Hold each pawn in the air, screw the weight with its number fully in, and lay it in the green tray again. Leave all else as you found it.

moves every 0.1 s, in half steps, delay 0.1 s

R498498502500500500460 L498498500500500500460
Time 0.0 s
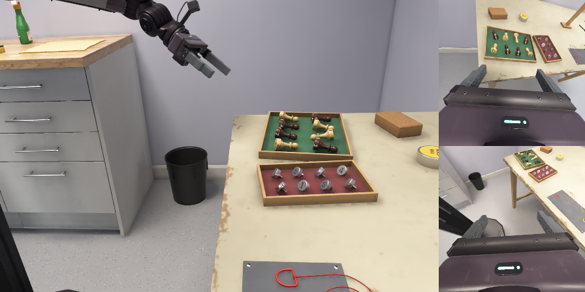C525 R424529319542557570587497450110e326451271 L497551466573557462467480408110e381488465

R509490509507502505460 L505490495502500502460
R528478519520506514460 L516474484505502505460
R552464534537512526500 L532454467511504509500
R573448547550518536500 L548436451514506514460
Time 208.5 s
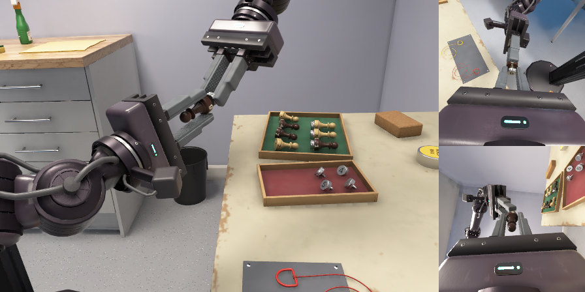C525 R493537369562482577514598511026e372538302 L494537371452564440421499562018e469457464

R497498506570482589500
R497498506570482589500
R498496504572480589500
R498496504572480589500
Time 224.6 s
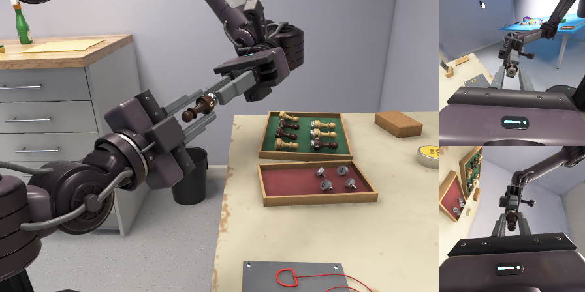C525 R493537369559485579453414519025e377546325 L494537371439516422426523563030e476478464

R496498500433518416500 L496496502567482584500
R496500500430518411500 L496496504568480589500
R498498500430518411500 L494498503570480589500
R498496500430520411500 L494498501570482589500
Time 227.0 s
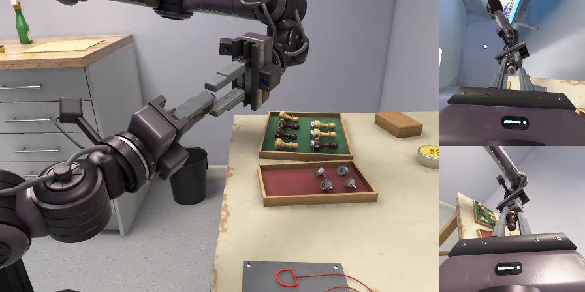C525 R492537369558482579537419455025e381519294 L495536371440516422493596526030e472505468

hold
R498498500
hold
R498498502500500502500 L494496501498500498500
R498498500521496529500 L494496499477506471500
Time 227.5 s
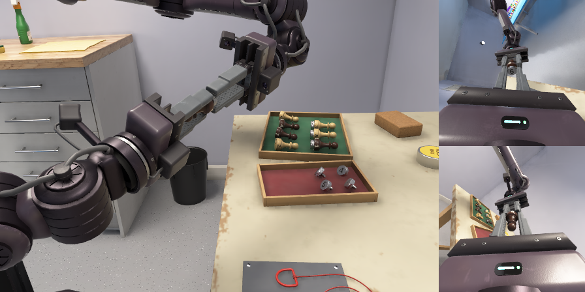C525 R492537369558482580532415458025e382518295 L494537371439516422486594530019e472504468

R496498500551488564500 L492498499449514436500
R496498500567482582500 L492498499435516416500
R496498502570482587500 L492496501432516411500
R498498504570482589500 L494496501430518409500
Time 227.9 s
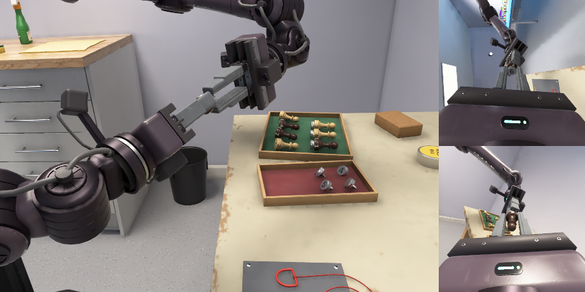C525 R492537369559481579564452440025e379522295 L494537371439516422528596498019e472501470

R498498502570482589500 L494496499430518409500
R498498502567482584500 L494496499434516414500e497468510
R496498502563482580500 L494498499437516418500
R496498502563484580500 L494498499439516418500
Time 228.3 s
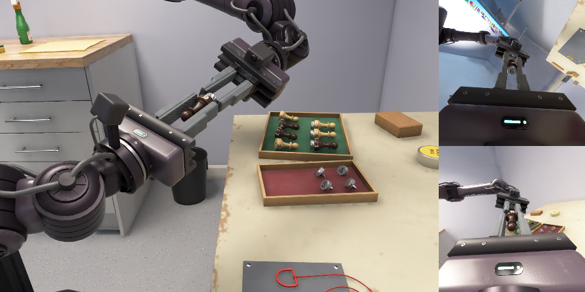C525 R493537369561480577578534447026e374530297 L494537371439516422575545451019e471494472

R498496504567484582500 L496496500435516416500
R498498504568482587500 L496498502432516413500
R498498504570480589500 L496498502430516411500
R498498504570482587500 L496498500432516409500e505476495
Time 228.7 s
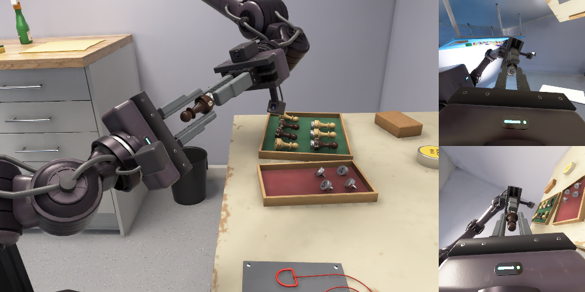C525 R493537369564482575539591489026e371537301 L494537371439516423570466438019e471488472

R496498504570482587500 L496498500432516409500
R496498504570480589500 L494496499430518411500
R496496504570480589500 L496496502430518409500
R497498506570480589500 L496498502430516409500
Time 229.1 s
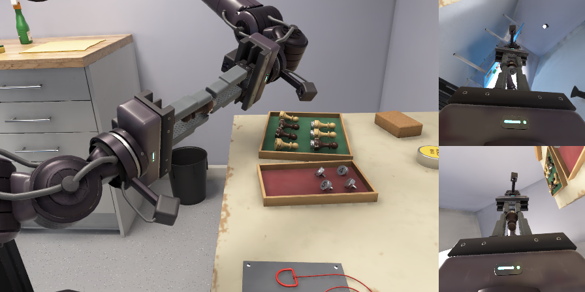C525 R493537368564485575472587541026e370542307 L494537370439516422517407468019e472484471

R497498506570482587500 L496498502432516411500
R498498504570482587500 L496496502432518411500
R498498504570480589500 L496496500432518409500
R498498504570480589500 L496498500430518409500
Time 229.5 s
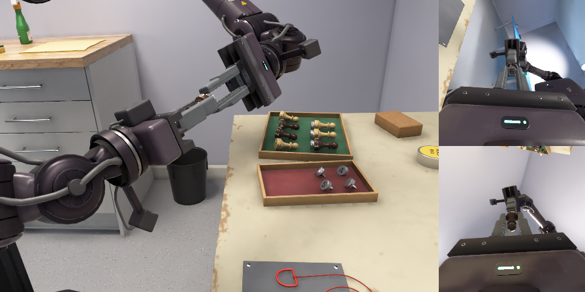C525 R492537369563487577426520564026e372545314 L494537370439516422451416522019e474481468

R496498504570482589500 L494498501430518409500
R496498504570482589500 L494496501432518411500
R498498502570482589500 L496496500432518411500
R498500502556484571500 L496496500444514427500
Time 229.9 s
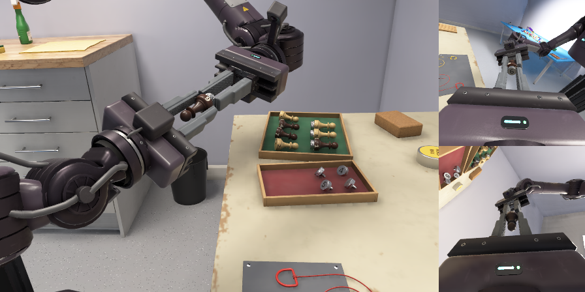C525 R492537369560487579433437540025e375546321 L494537370439516422421486559019e476478464

R498500502528492535500 L494496501472506463500
L494496501493502491500
hold
L494496499
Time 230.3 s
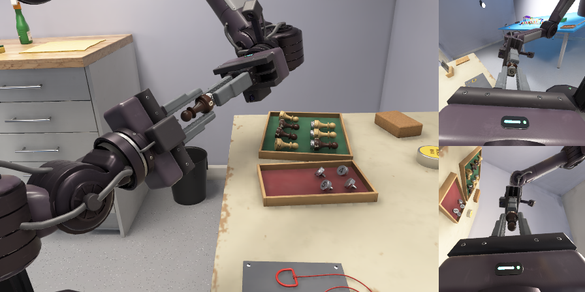C525 R492537369558486580456411516025e377546325 L494537370440516422427528562019e477476462

hold
L494496499500500500512
hold
hold
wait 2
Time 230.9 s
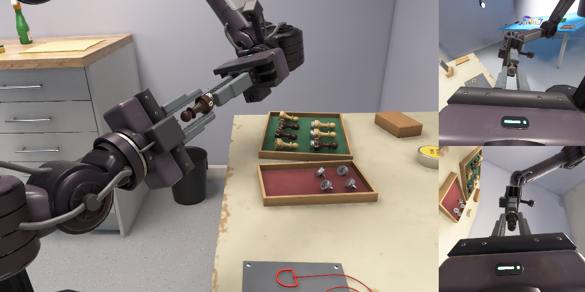C525 R492537369559486580456412516025e377546325 L494537370439517422427528563019e477477462

hold
R498496500486504482500 L496498502512496518500
R498496500458510447500 L496498504540488553500
R496498500439516420500 L496496504561484580500
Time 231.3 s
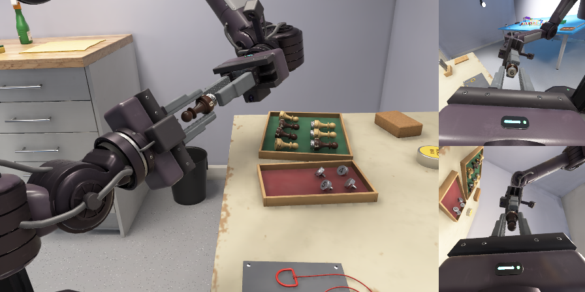C525 R492537369559487580452415521025e377546324 L494537370439516422425521563031e477477463

R496498500432518411500 L496496502568482589500
R496498500430518411500 L496496502570482589500
R498496500430520413500 L496496502570482589500
R498498500430520411500 L494498501570482589500
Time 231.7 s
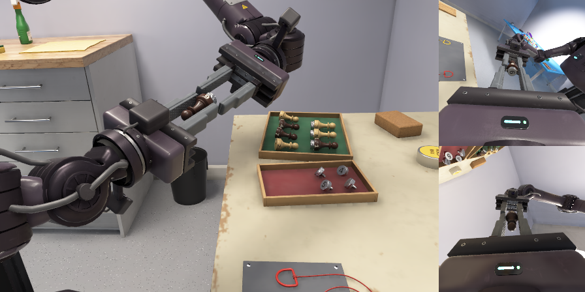C525 R492537369561488579421479558025e374546317 L494537370439516422430443543031e475480467

R496498500430518411500 L494498503570482589500
R496498498430518411500 L496496504570482589500
R498496500430520411500 L496496502568482587500
R498498500430520411500 L496496502568482587500
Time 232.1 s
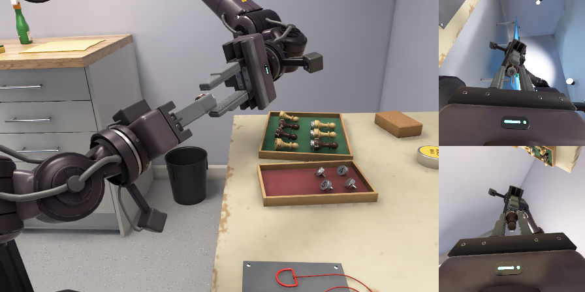C525 R493537369563487576445561557025e371544310 L494537370439516422485401492031e473483470

R496496500430518411500 L496496504570480589500e493512507
R496498500430520411500 L496496504570482589500
R496496500430520411500 L494496503570482589500
R496496500432518411500 L493498505570482589500e498518502
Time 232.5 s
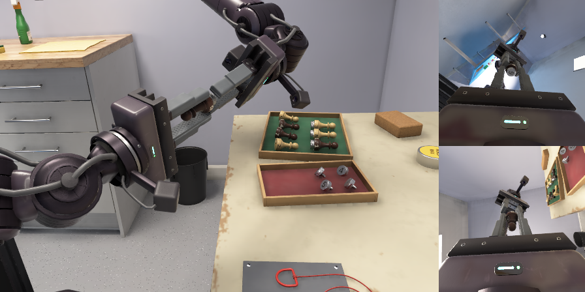C525 R493537369565484574509599514025e370540304 L494537370439516422550431447031e472487472

R496498502432518411500 L494494503568482587500
R496500500430518411500 L491496505570482589500
R496498500430518411500 L491496505570482589500
R496496502430518411500 L494496503568482589500e502522496
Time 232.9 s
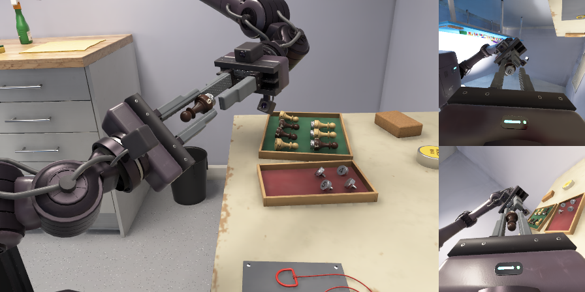C525 R492537369563480575566565462025e372534299 L494537370440516422580511441031e471491472

R498498502430520411500 L494496503568482589500
R498498502432518411500 L492496503568482589500
R496498502432518411500 L490498503570482589500
R496498500430518411500 L492496503568482589500
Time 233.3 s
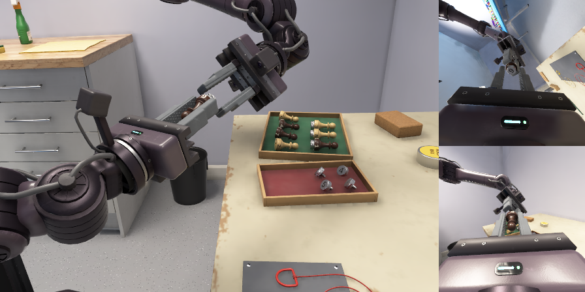C525 R492537369559479578576483437025e377526296 L494537370440516422551583477031e471497471

R496498500430518411500 L492496503568482589500
R496498502444514427500 L492496501556486571482
R498498502472508463500 L492496501528494535500
hold
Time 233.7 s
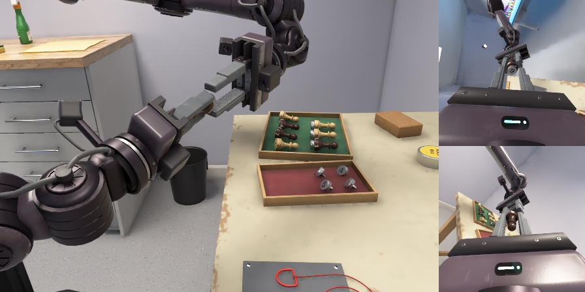C525 R492537369557481580535418456025e381518295 L494537370440516422491596527031e472504469

L492496501500500500500
R496498500 L494496501
hold
R496498500514496518500 L494498501486504482500
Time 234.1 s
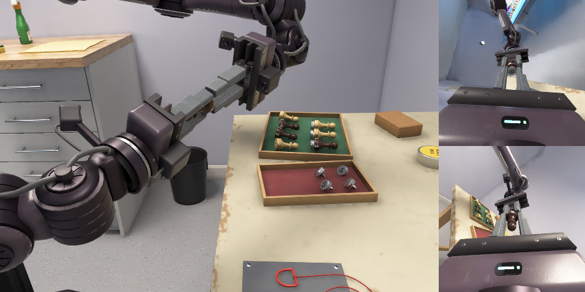C525 R492537369557481580531415458025e382518295 L494537370439516422487595530018e472504469

R496498500542490553500 L494496501458510447500
R496498500561484580500 L494496501439516420500
R496498500568482587500 L492496499432518411500
R496498500570482587500 L494496499430518409500e499464510
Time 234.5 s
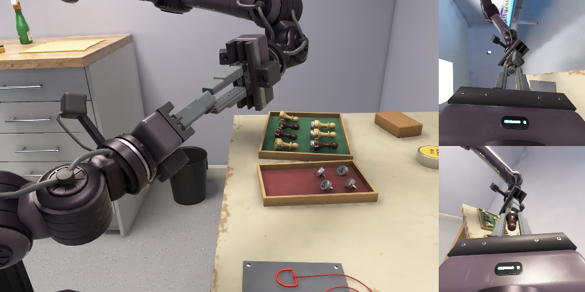C525 R492537369558480579561446442025e379522295 L494537370439516422522597502018e472501470

R496498502570482589500 L494496501430518409500
R498498502570480589500 L494496501432518411500e499464506
R496500502570480589500 L494498501432518411500
R496498502570482589500 L494496501430516411500
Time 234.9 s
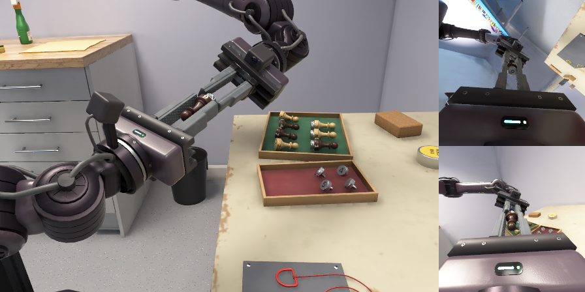C525 R493537369561479576578529445025e374530297 L494537370439516422573550453018e471493472

R496498504570482589500 L494496501430516411500e500492502
R498498504568482587500 L496496502432516411500
R498500502567482582500 L496498502434516414500
R496500502565484582500 L496498500435516416500
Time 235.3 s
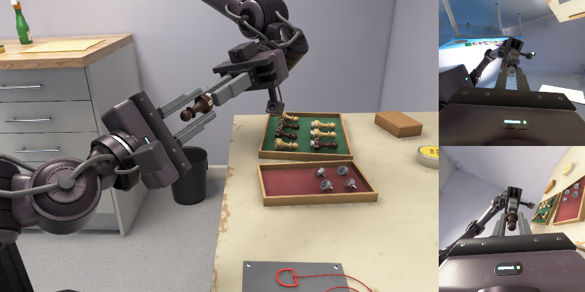C525 R493537369564482575539591488026e371536301 L494537370439516422571466438018e471489472

R498498502567482584500 L496498500434516414500e500504500
R498498504570482587500 L496496500432518411500
R498498504570482587500 L496496500432518411500
R496498504570480587500 L496496502430518411500
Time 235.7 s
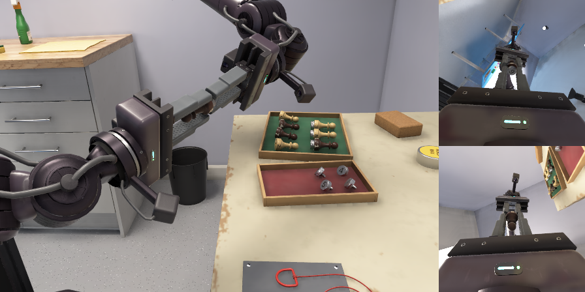C525 R493537369565486575475589539025e370542307 L494537370439516422520408466018e471488472

R496498504570480589500 L494498501430518411500
R496498504570480589500 L496496502430518409500
R496498504570482587500 L496496502430516409500
R496498504570482587500 L496496502432516411500
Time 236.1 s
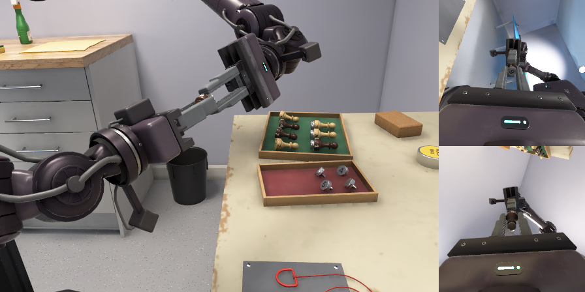C525 R493537369563489577426523563025e372545313 L494537370439516422453414519018e472484471

R496498504570480589500 L494496501432518411500
R498498502570480589500 L496496502430518409500
R498498502570482589500 L496498502430518409500e512486481
R498498502561484578500 L494498501441516423500
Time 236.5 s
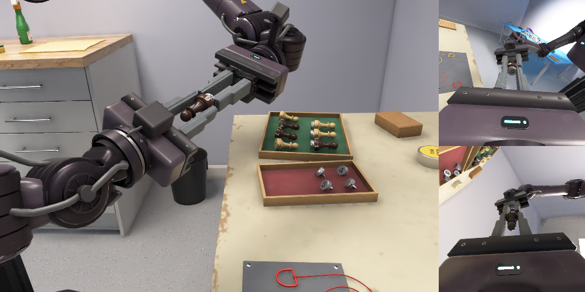C525 R492537369559488580431441542025e376545320 L494537370439516422421482558018e474481469

R498498502533492542500 L494496501467508458500
R498498502511498513500 L494496501489502487500
hold
L494496499
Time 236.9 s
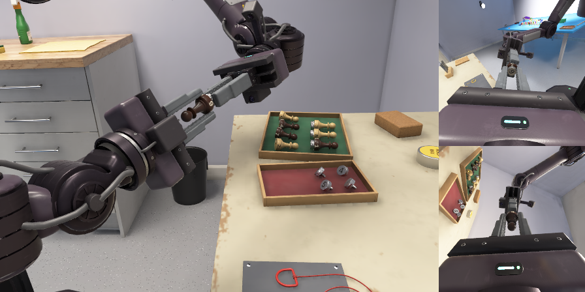C525 R492537369557486581456411516025e378545324 L494537370439516422427528563018e475479466

R498498500
hold
L494496501500500500512
L494496501
hold
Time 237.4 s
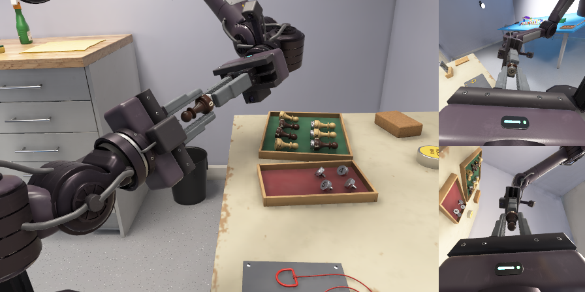C525 R492537369557486581457411516025e378545324 L494537370439516422427528563018e475479466

hold
hold
hold
R496498500491502487500 L496496502509496511500
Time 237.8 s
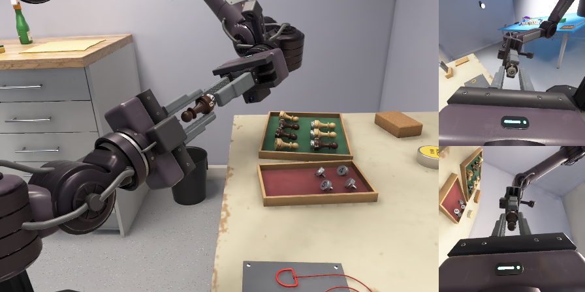C525 R492537369558486581457411516025e378545324 L493537370439516422427528563030e475479466

R496498500463510453500 L496496502535490546500
R498498500438516424500 L496496504560484575500
R498496500432518413500 L496496504568482587500
R496498500430518411500 L496496504570482589500
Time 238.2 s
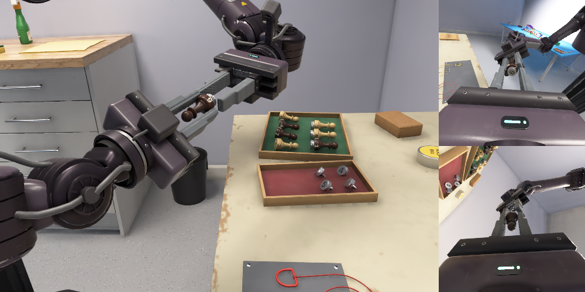C525 R493537369559489580429445545025e376545321 L494537370440516422421477557030e474480468

R496498500430520411500 L496498504570482589500
R498498500430520411500 L496496502568482589500
R498498500430518411500 L494496501568480589500
R498498498431518415500 L494496503569482585500
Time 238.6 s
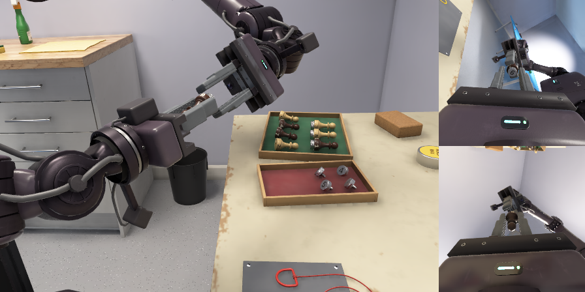C525 R493537369563489577428529563025e372545314 L494537370439515422457411516030e472484470

R496496500439518422500 L494496503561484578500
R496498500444516429500 L493498505556484571500
R496498500442516427500 L495496505558484573500e498528504
R496496500435516418500 L494496503565484582500
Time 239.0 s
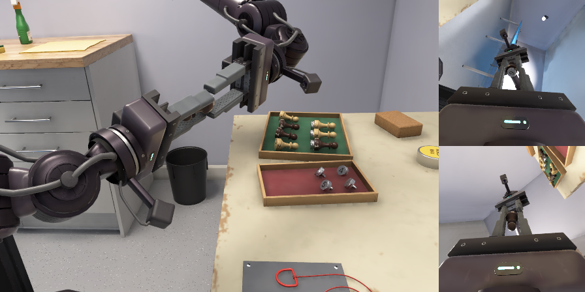C525 R493537369566487574471586541025e370543308 L494537370440516422516406469030e471488472

R496496502432518411500 L492496503568482587500
R498498500432518411500 L492496503568482589500e500528496
R498498500430518411500 L494496503568482589500e503534492
R496496500430520411500 L494496503568482589500
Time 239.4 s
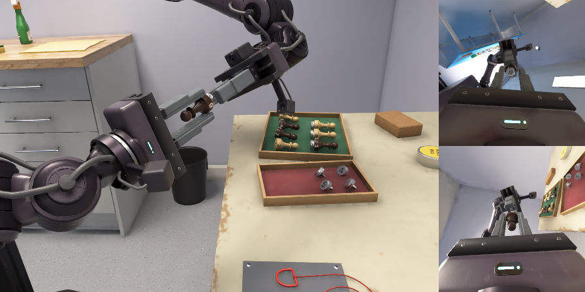C525 R493537369565481574537593491025e370538303 L494537370440516422570462439030e471495472

R496498500430520411500 L492496503570482589500
R496498502430518411500 L490496503570484589500
R496498502430518411500 L492496503568484589500
R496498502432518411500 L494498501568482589500e502526486
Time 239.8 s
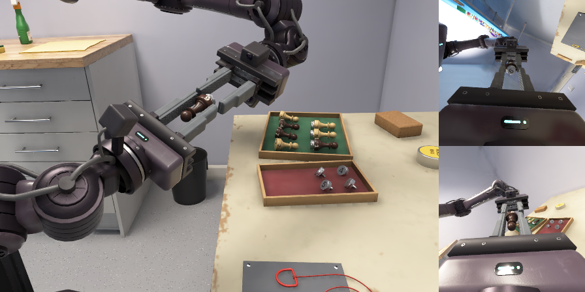C525 R492537369562478576578532446025e373532298 L494537370439516422574547452030e472502470

R496498500432518411500 L492498501568482589500e501518492
R496498502430518411500 L492498501570482589500e501506494
R496498502430518411500 L492496501570482589500e502500496
R496498502430518411500 L492496501568482589482e502498498
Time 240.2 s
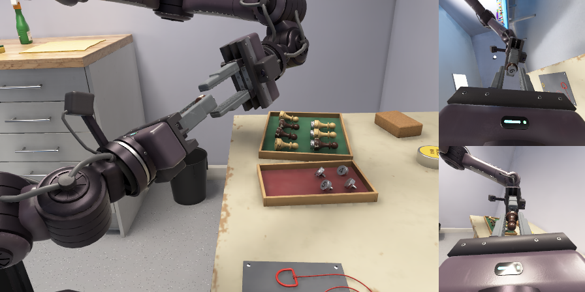C525 R492537369558479579562449441025e378524296 L494537370439516422526597500030e472506468

R498498500449514436500 L494498501551486564500e502500498
R498496500479506471500 L494498501523494529500
R496498502 L494496501
R496498502500500500500
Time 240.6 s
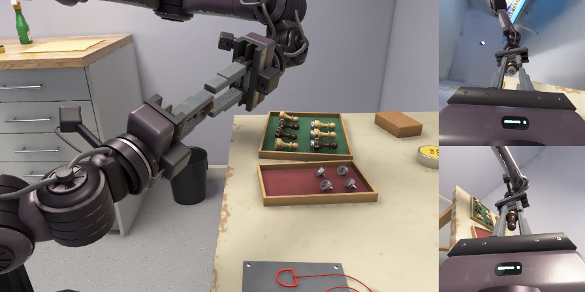C525 R492537369556481580532415458025e382518295 L494537370439516422487595530025e472506468

hold
hold
R496498500519494524500 L494498499481504476500
R498498500547486560500 L494498499453512438500
R496498502565484582500 L494496501435516416500
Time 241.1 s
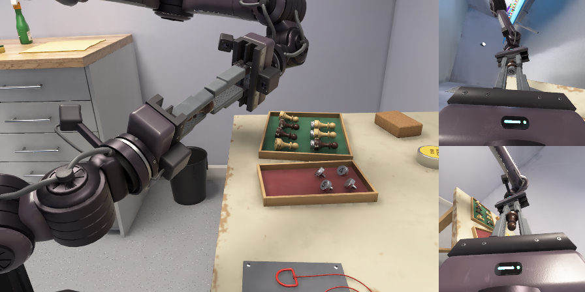C525 R492537369556481580539420454025e381519295 L494537370439516422494597524019e472505468

R496498502570482589500 L492496501432518411500
R496498500570482589500 L492498499432518411500
R498500500570482589500 L494498497430518409500e499458508
R498498502570482589500 L494496499430518409500e501448510
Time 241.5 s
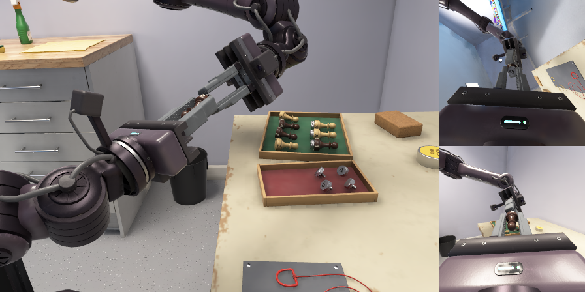C525 R492537369560478577578491438025e376528297 L493537370439516422555579473019e471499471

R498498504570482589500 L494496501432516409500
R498500502565482582500 L494496501437514418500
R498498502556484571500 L494496499444512429500
R498498502551486564500 L496496500447512433500
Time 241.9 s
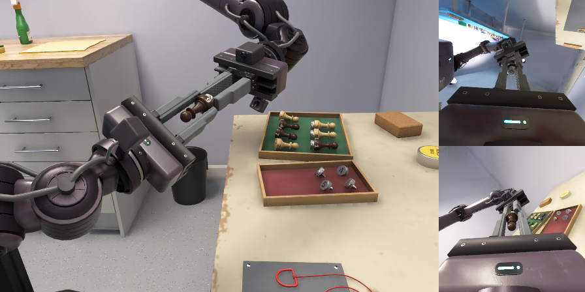C525 R492537369563479575564568465025e372535300 L493537370439516422579507439019e471489472

R498500504556486571500 L496498500444514427500
R498500504565484582500 L496498500435516416500
R496498504568482587500 L494496499432518411500
R496498504570482589500 L496496500432518411500e507480493
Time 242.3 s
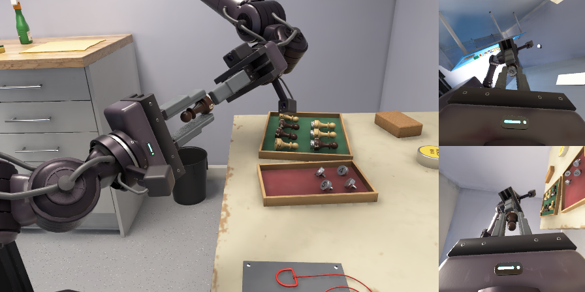C525 R493537369566483573516598508025e370540303 L493537370439516422556439444019e471487472

R498498504570480589500 L496496500430516409500
R498498504570480587500 L496498502430516409500
R497498506570482589500 L496496502430518409500
R496498504570482589500 L496498502432518411500
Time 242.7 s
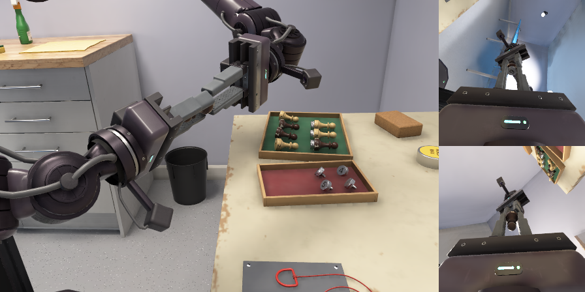C525 R493537369565488575451569554025e370544309 L493537370439516422492401486019e473483470

R496498504570480587500 L496496502432518411500
R498498504570480587500 L496496500432518409500
R498498502570480589500 L496498500430518409500
R498498502570482589500 L494498499430518411500
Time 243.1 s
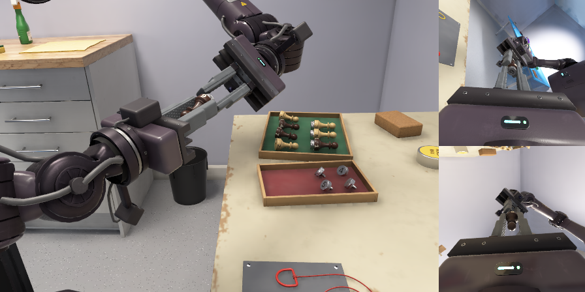C525 R492537369561489578421489560026e373545316 L493537370439516422434435538019e475479467

R498498504570482589500 L494498501430518411500
R496498502568482587500 L494496501432518413500
R498496502545488560500 L494496501455512440500
R498498502518494522500 L496496502483504476500
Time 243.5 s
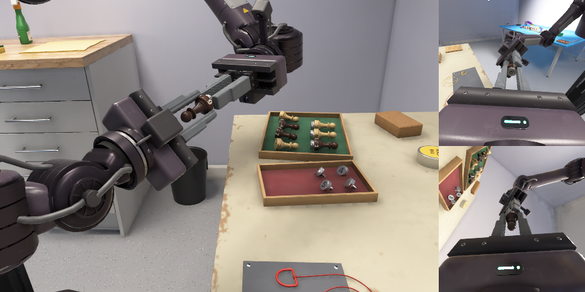C525 R492537369558487581448418524026e378545323 L493537370439516422424515563020e477477463

hold
R496498500500500500500
hold
hold
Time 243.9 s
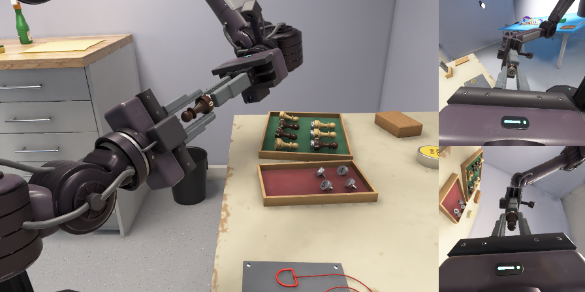C525 R492537369557487581456412517025e378545324 L493537370439516422427528563019e477477462

hold
L496498500
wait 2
L496498502500500500512
hold
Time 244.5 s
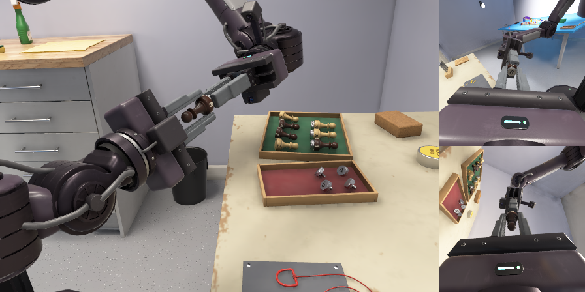C525 R492537369557487581456412517025e378545324 L493537369439516422427528563019e477477462

hold
hold
hold
hold
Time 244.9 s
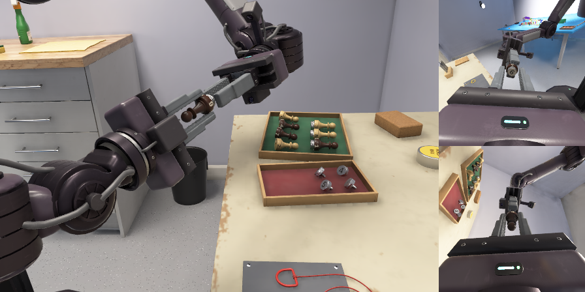C525 R492537369557487581456412517025e378545324 L493537370439516422427527563031e477477462

L496496502500500500507
R498498500491502489500 L504494515
R498498500481506474500 L515492528502500498500
R496498502463510453500 L515492528515498492500
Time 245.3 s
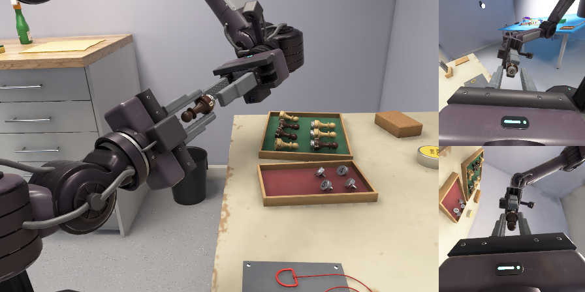C525 R492537369557487581453414519025e378545323 L494537371439516422427527563038e477478463

R496498502445514433500 L508494519530494485500e505408454
R496496498437518420500 L501494508541492479500e494370427
R496498496437518418500 L498498502549490476500
R496498498437518420500 L498498502554490472500
